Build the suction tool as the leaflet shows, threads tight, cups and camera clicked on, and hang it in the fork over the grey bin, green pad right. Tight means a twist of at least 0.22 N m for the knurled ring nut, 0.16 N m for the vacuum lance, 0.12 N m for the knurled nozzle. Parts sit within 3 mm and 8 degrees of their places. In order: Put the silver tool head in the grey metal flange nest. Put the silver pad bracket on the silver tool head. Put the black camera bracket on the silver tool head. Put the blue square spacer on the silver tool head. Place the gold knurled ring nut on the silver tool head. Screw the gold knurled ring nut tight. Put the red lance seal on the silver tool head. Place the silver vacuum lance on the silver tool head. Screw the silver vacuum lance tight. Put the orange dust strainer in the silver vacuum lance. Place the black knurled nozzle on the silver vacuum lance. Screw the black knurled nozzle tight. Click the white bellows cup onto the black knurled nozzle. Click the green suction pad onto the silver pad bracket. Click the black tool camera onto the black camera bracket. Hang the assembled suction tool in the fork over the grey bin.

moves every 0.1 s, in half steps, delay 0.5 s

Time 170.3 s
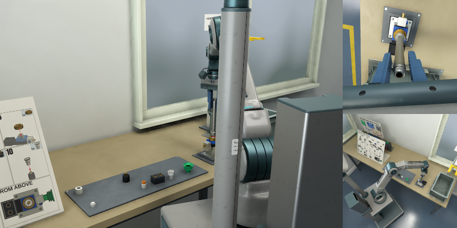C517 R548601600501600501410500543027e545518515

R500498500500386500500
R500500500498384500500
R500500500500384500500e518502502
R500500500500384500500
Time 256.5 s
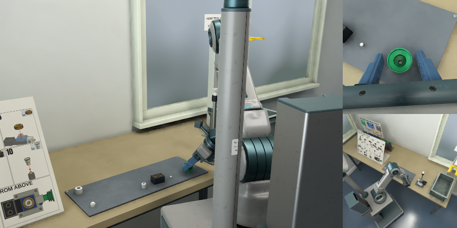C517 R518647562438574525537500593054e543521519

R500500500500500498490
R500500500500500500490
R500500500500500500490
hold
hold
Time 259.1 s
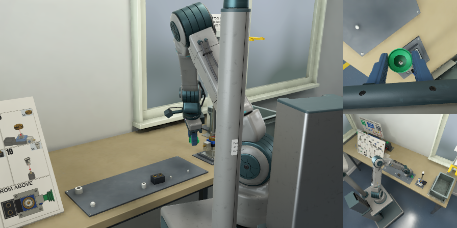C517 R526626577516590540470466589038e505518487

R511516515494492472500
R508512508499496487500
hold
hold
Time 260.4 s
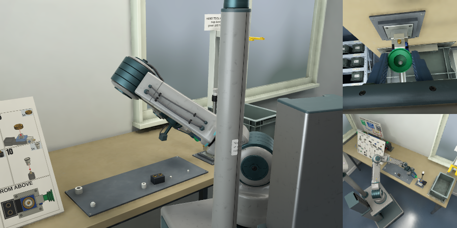C517 R531629587559567545439500579038e477548486

R505522503
R505508503
R505502505
R505500505
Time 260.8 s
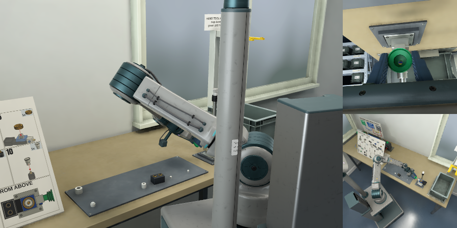C517 R531637587559567545439500579038e475553488

R505500503496500499500
R504500501486500490500
R504498499476500482500
R504500501469502476500
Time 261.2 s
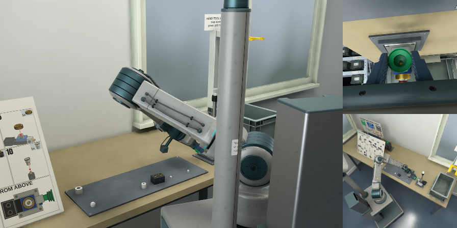C517 R532641588559567545439500579038e475555490

R504500501472502479500
R504500501493500494500
R502500500516500512500
R501500502529500524500
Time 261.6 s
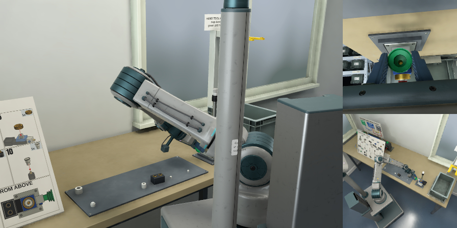C517 R533641588561568541439507579038e475556493

R501500504529500524500
R501500502521500515500
hold
hold
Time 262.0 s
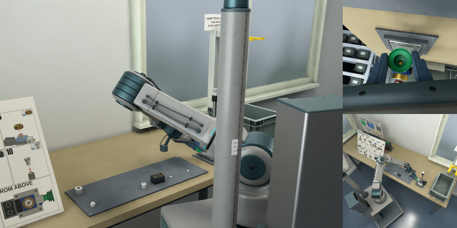C517 R534641589568566533441521578038e475557494

hold
R503500503
R507500506
R510500509
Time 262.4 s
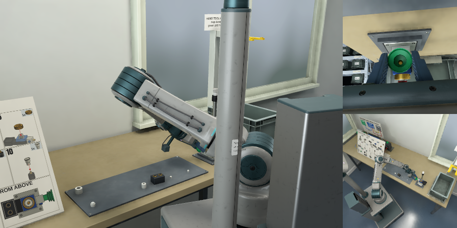C517 R534641589559568544440500580038e476555492

R509500506
R507500506
hold
hold
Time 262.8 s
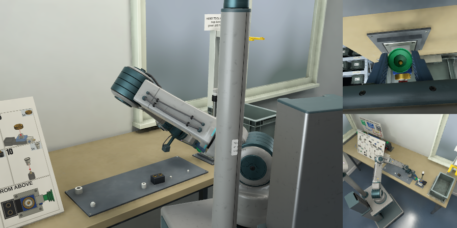C517 R534641590559568544440500580038e476555492

R507502506
hold
R503502503
R502502500
R500500500
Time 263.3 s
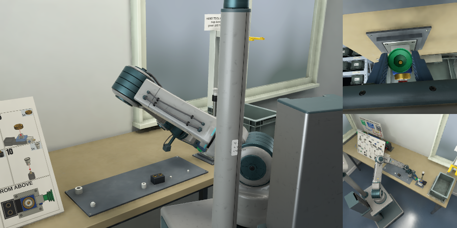C517 R535640590559568544440500580038e476554493

R498500500
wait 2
R503500503
R505500503
R507500504
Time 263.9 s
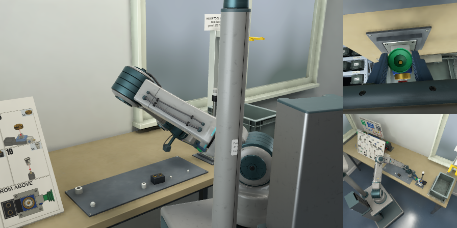C517 R535641590559568544440500580038e476555493

hold
R503500503
R502500500500500500515
R500500500500500500514
hold
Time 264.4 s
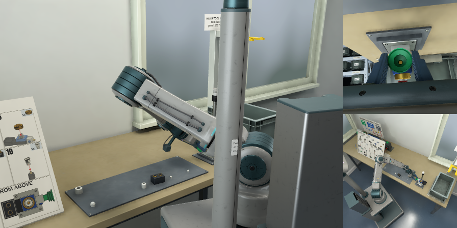C517 R535641590559568544440500580038e476554493

hold
hold
hold
R486492490
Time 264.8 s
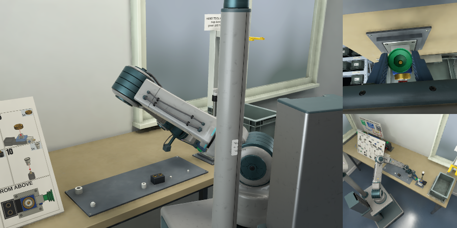C517 R535640590559568544440500580053e476554493

R469484476500500502500
R451476457493500511500
R443476445486502523500
R445482439479502536500
R451490441473502545492
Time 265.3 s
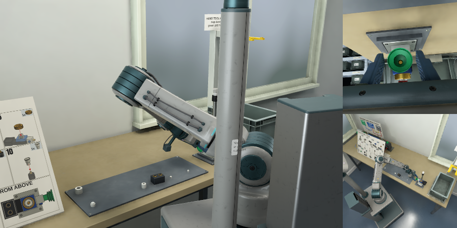C517 R534640589559568544440500580052e476554492

R455494446470502548500
R459496449470504548500
R461498449470504548500
R463498450470502548500
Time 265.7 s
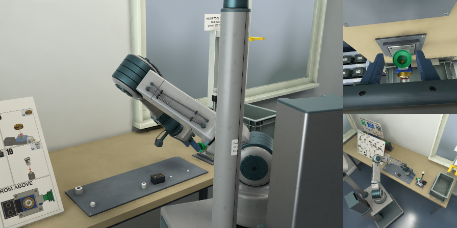C517 R523636579549579538440498580052e481540486

R464498452470502548500
R464498452468504548500
R464498452468504548500
R466498455468504548500
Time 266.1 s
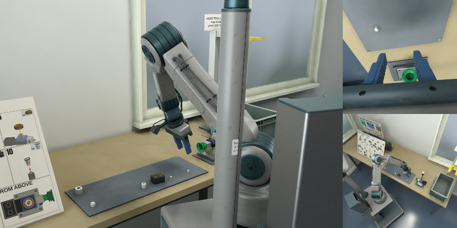C517 R515635569521596520443495582044e502522490

R468500455468502548500
R468500455468502548500
R468502455468502548500
R468504455468504546500
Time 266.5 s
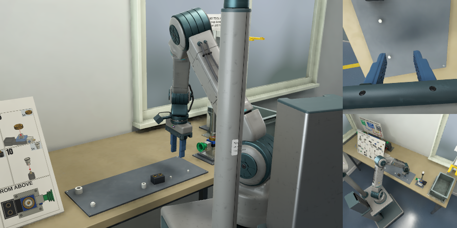C517 R508635559490599499446495584044e519515497

R469508458469504544500
R470512462472502539500
R478516472481500528500
R484518482488500516500
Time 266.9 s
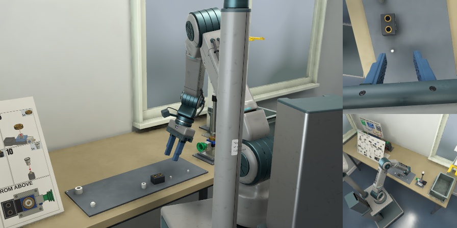C517 R501635550459589479449496586044e528515506

R492512492
hold
hold
hold
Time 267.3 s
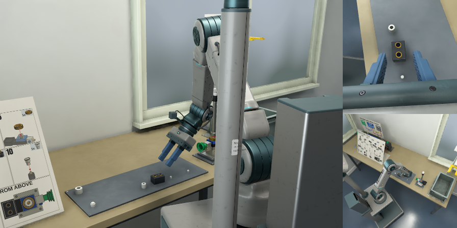C517 R495637543438571465450499587044e532521515

R495504497500500502500
R487510493e487506503
R479522487
R477534486
R484540490
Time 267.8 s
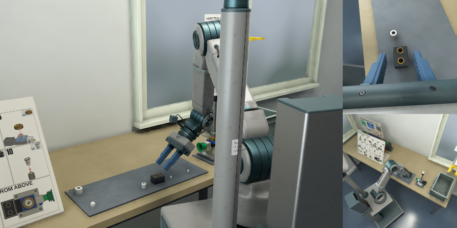C517 R494638542437568464451500587044e532523517

R495538497
R500528500
R500520500
hold
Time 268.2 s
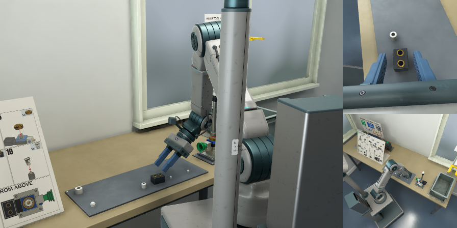C517 R491641540436568464450500587044e529525519

hold
hold
R500500500500502500460
R500500500500500500460
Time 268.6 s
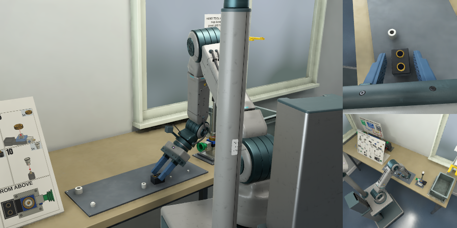C517 R490647539436568464450500587044e528529522

R500500500500500500467
hold
hold
hold
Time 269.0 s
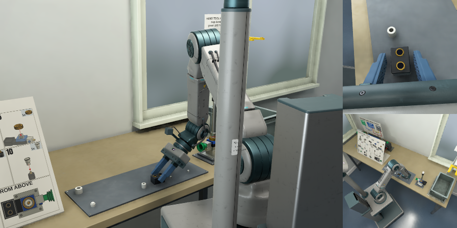C517 R490649539436568464451500587033e528529523

R500490500
R502478500
R511460507500506498500
R525450516499512494500
R552446533501524488500
R575452549502534482500
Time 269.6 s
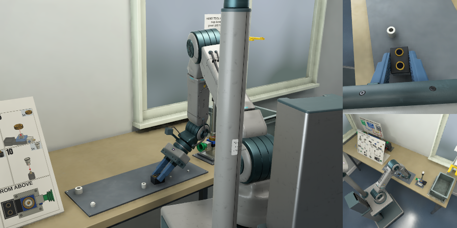C517 R490649539436568464451500587029e528529523

R590462561503544480500
R596470564502548482500
R599478567504552484500
R600482570505554489500
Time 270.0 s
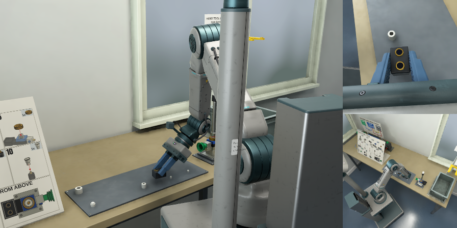C517 R493641541436570467456501590029e532522516

R600486570504554491500e524490494
R600488572505554495500e523496499
R600490572507554498500
R601492574508554502500
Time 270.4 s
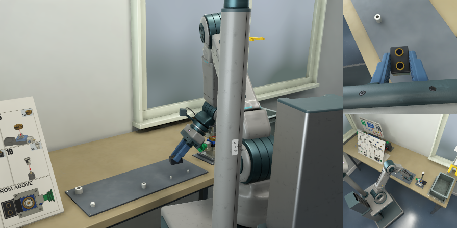C517 R511633553438578488485503599029e539515510

R601494574509554506500
R599496575508554508500
R597496577510554511500
R593496576511552515500
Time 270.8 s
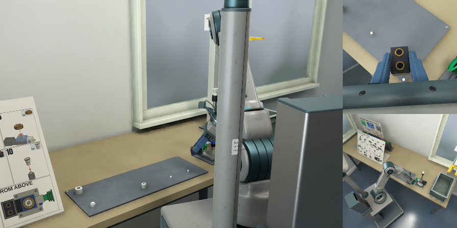C517 R531631567443581513522500597029e544514510

R580500571511544515500
R563502563511536515500
R535504550508524510500
R515504532504514507500
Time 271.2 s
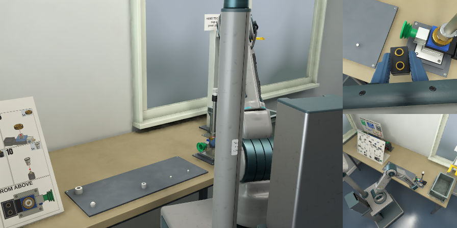C517 R551629582449577537557497582029e551516514

R500502516
hold
R500500500
hold
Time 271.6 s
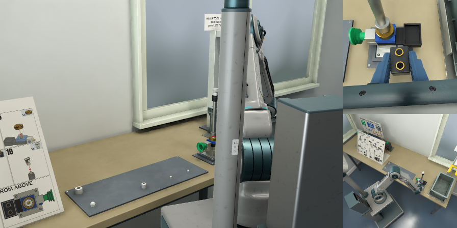C517 R566630596455569556578500563029e557521520

hold
R497500505e491502504
R491500512
R479500526
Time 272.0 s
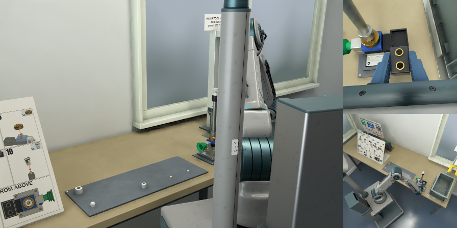C517 R566630599456568559580500560029e557522521

R473500535500498498500
R470502540
R470504540
R476506531
R485506519
R494506509
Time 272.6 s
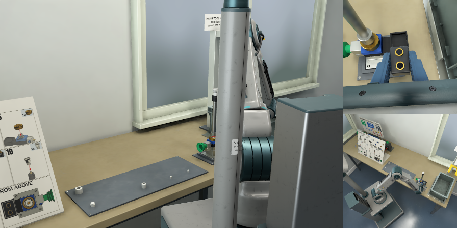C517 R564630602456568559580500560029e555524523

R500506502
R500508500
R500510498
R500508500
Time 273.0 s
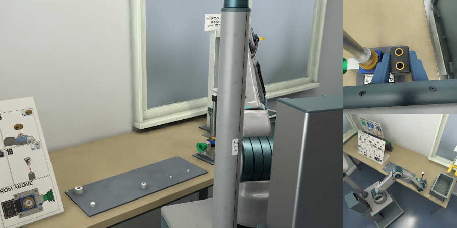C517 R558631609456568558579500561029e553526525

hold
hold
hold
R500506500
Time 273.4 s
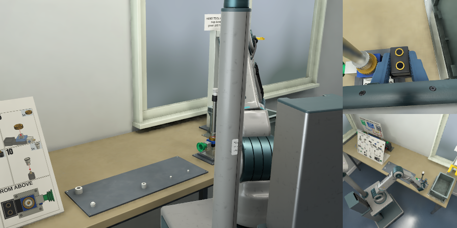C517 R558633610456568558580500561029e553527526

R500510500
hold
R502508500
hold
hold
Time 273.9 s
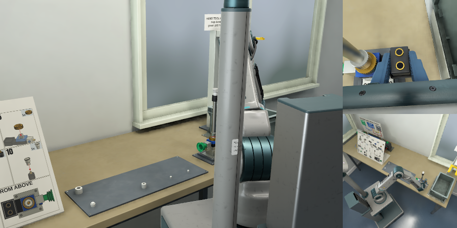C517 R558633610456568558579500561029e553528527

R502504500
R500502500
R500500500
R500498500
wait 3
R502502500
R502504499
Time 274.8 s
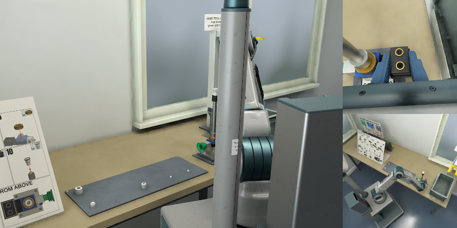C517 R558634610455568558579500561029e553528527

R502506499
hold
R502504500
R502502500500500500514
R502500500500500500511
R500500500
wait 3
R501494496
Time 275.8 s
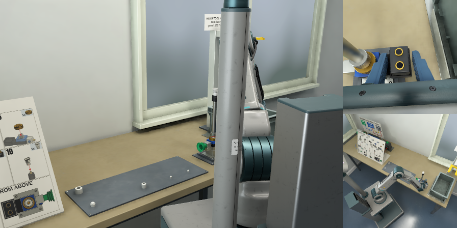C517 R558634610455568559579500561040e553528527

R503488495
R509476490
R512464484500500500503
R515448473
R513438462503500503500
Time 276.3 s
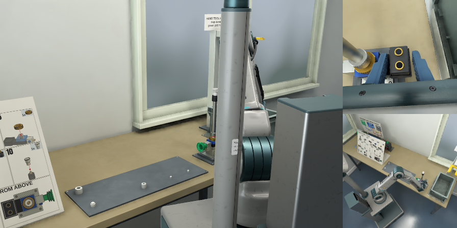C517 R558634610455568559579500561040e553528527

R511434447509498506500
R504438433514498512500e510454441
R494452431517500514500
R484468439517500514500
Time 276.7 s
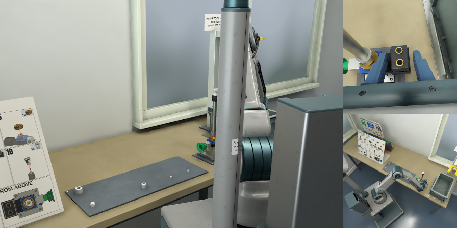C517 R560627607455568559580500561043e554523522

R476486461516498512500
R474498481512498509500
R475508500
R482510506501500502500
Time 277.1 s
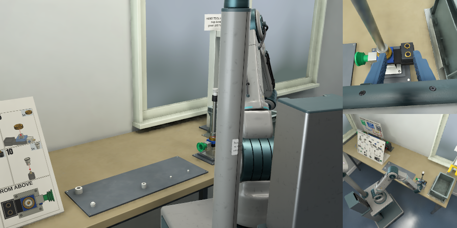C517 R561615595451559564579500561043e556514511

R492506506
R497502503
hold
hold
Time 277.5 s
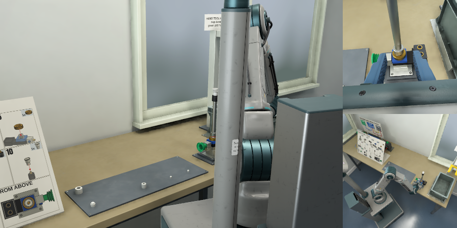C517 R556614590447550568579500561043e557512509

hold
R497502503
R494508509
R488516518
R482522524502500500500
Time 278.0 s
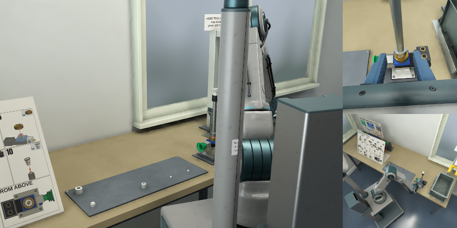C517 R555614590447550568579500561043e556513510

R476524531
R473522535
R475516535
R476510531
R479508526
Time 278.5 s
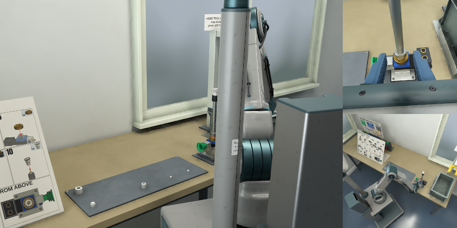C517 R553617593447550568579500561043e555515513

R485506519
hold
R497500503
hold
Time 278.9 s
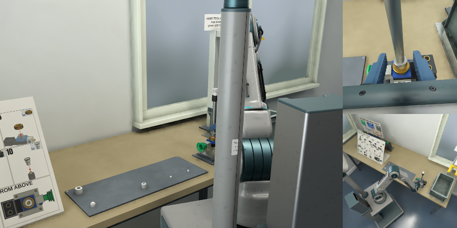C517 R548621600447550569579500561043e553519518

R500498500500500500460
R500500500500500500460
R500500500500500500461
hold
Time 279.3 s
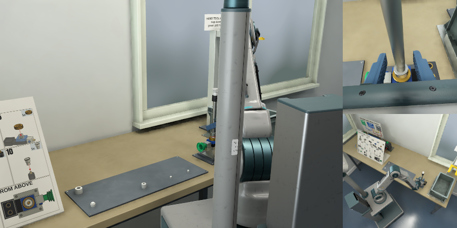C517 R546621603447550569579500561043e552520519

hold
hold
hold
hold
R500484500
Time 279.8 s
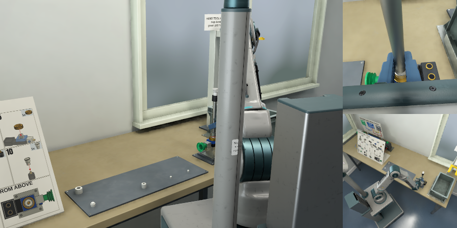C517 R546621603447550569579500561015e552520519

R500468500
R502444500
R504428499504498499500
R513406499512494495500
R521392499519490490500
R533386500529484484500
R539394499536480480500
R545410503541480477500
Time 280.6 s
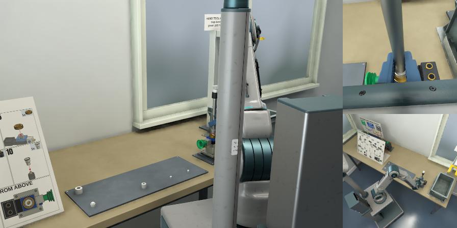C517 R546615603447550568579500561015e553515513

R545424501541480475500
R543438500542480473500
R545446503543482474500
R545454503543484474500
